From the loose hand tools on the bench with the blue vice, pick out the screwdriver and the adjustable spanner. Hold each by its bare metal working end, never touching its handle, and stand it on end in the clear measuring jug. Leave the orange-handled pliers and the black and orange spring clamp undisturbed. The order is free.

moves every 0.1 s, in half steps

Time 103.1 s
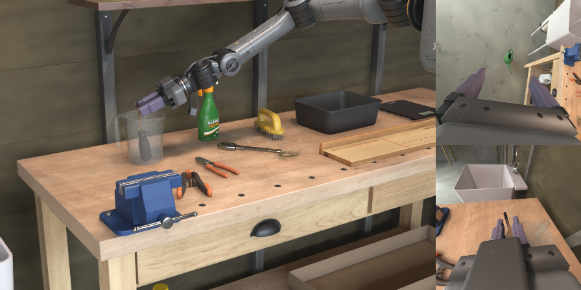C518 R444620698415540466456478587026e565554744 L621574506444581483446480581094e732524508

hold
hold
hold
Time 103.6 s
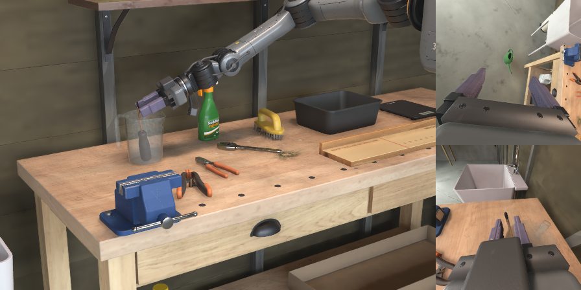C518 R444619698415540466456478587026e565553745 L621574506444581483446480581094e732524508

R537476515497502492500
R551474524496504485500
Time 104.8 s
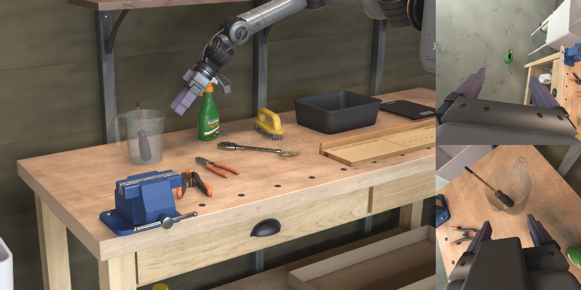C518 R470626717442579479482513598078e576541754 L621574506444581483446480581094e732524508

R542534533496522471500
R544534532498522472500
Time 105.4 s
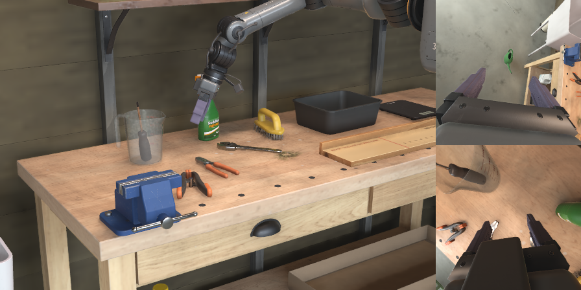C518 R486637728465593489515517597078e576541753 L621574506444581483446480581094e732524508

R558530537500526473500
R557530534500526473500
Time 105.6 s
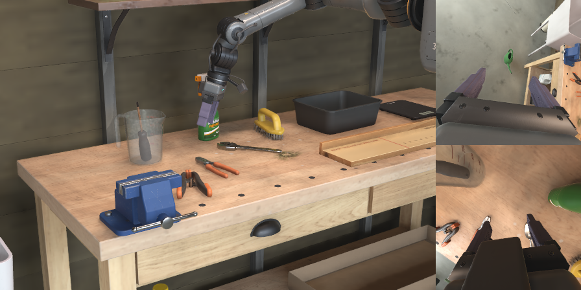C518 R492641732474596491526515595078e576541753 L621574506444581483446480581094e732524508

R556528531500526473500
R552524530499526475500
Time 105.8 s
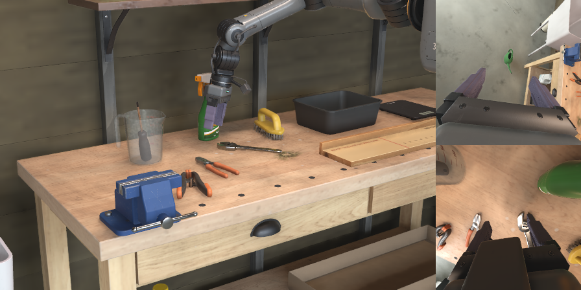C518 R499644736483598493537513592078e575542753 L621574506444581483446480581094e732524508

R549522528499526475500
R543522525500526473500
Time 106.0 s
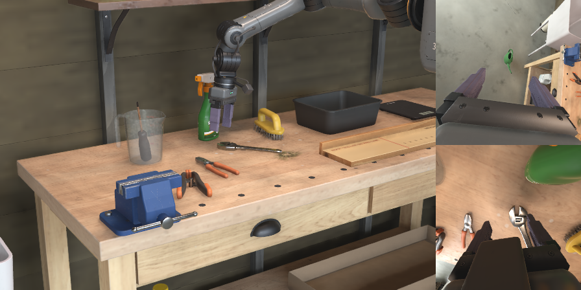C518 R504646739492600494547509588078e575542753 L621574506444581483446480581094e732524508

R532518517500522476500
R521514512501516480500
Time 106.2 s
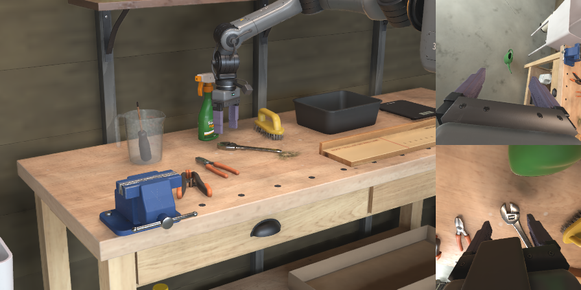C518 R508648741501600494555504583078e572545751 L621574506444581483446480581094e732524508

R514510509500512487500
R506506505500508491500
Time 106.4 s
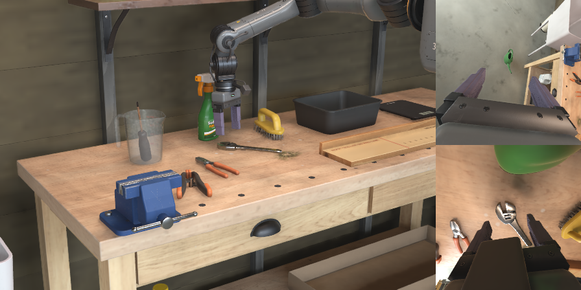C518 R509649742506600494559501580078e571547750 L621574506444581483446480581094e732524508

R504504502
hold
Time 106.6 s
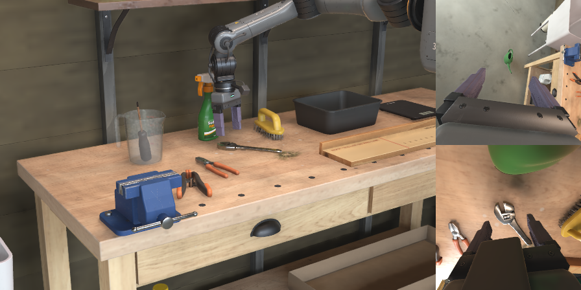C518 R510650742508599494561500579078e570547749 L621574506444581483446480581094e732524508

hold
hold
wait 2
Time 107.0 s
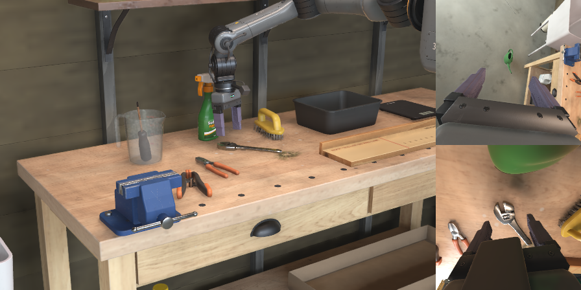C518 R510650742508599494561500580078e570547749 L621574506444581483446480581094e732524508

R496508498
R495520496500498500500
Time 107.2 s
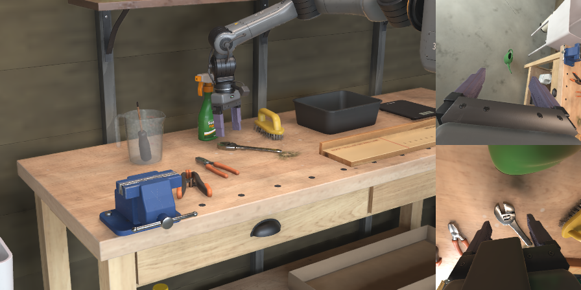C518 R509651742508599494560500580078e570548749 L621574507444581483446480581094e732524508

R496536494500496500500
R496546494500496500500
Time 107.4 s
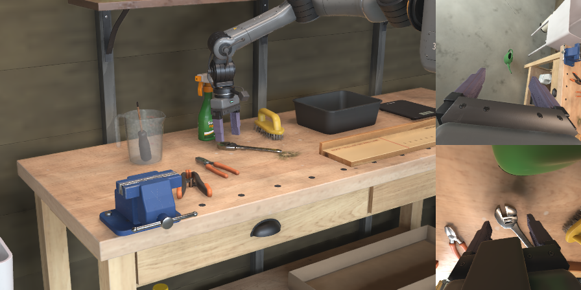C518 R509656742508599494559500581078e568550748 L621574506444581483446480581094e732524508

R497542496
R498530499
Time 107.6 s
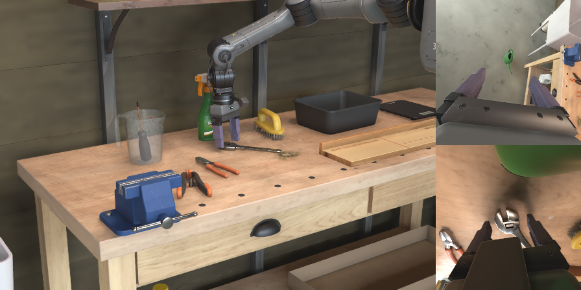C518 R509660741508599494559500581078e567552746 L621574506444581483446480581094e732524508

R499520502
R500516500
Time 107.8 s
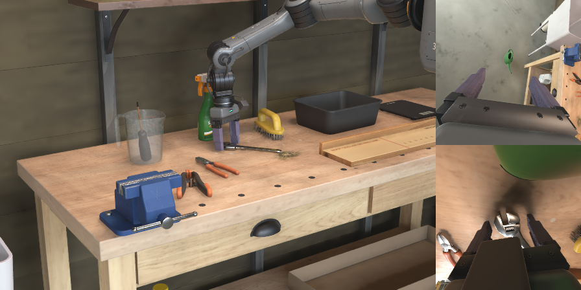C518 R509662741508599494559500581078e566554745 L621574506444581483446480581094e732524508

hold
R500502500
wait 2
R500502500500498500460
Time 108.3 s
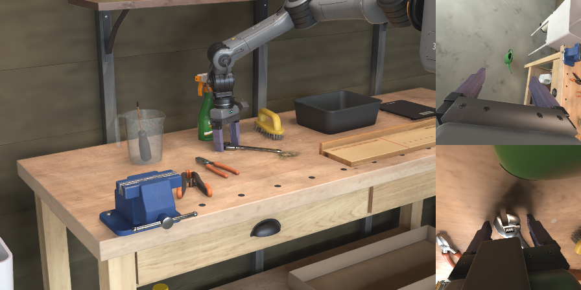C518 R509663741508599494559500581078e566554745 L621574506444581483446480581094e732524508

R500502500500498500460
R500502500500500500460
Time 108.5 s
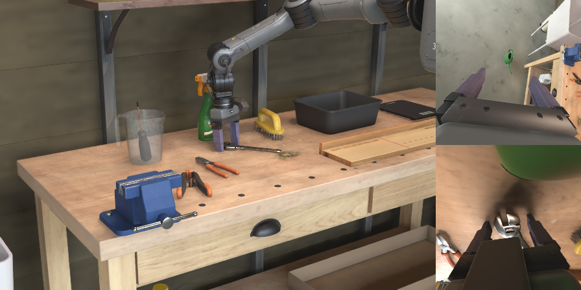C518 R509663741508599494558500581078e566554745 L621574506444581483446480581094e732524508

hold
hold
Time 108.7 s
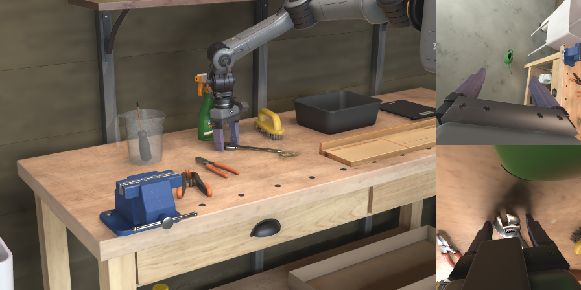C518 R509663741508599494558500581066e566554745 L621574507444581483446480581094e732524508

R500502500500500500460
R501502498500500500460
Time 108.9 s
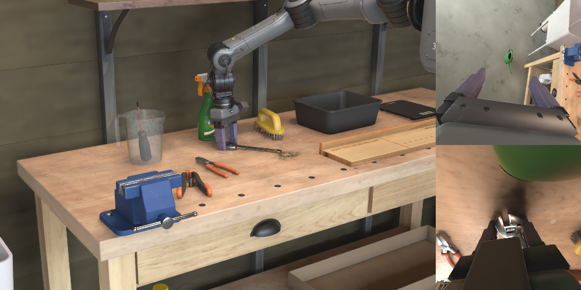C518 R509663742508599494558500581054e566554745 L621574507444581483446480581094e732524508

R501502498500500500490
R501502498500500500490
R501502498500500500490
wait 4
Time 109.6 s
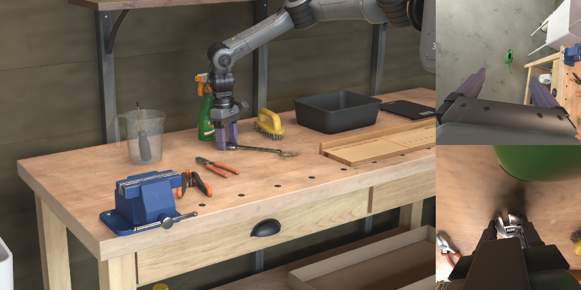C518 R509663742508599494558500581053e566554745 L621574507444581483446480581094e732524508

R499492497501500503500
R498478499501500507500
